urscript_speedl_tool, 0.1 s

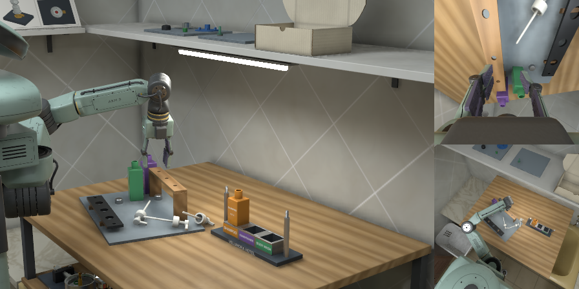R -188 543 1946, -8 97 24, -94 0 -33, 54. Base. Camera 704, 0 24 97, 100 0 0

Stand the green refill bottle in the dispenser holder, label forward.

speedl(in_tool([-0.186, 0.107, 0.085, 0.02, -0.02, 0.20]), a=5)
rq_move(139)
set_base([0.000, 0.000, 0.00])
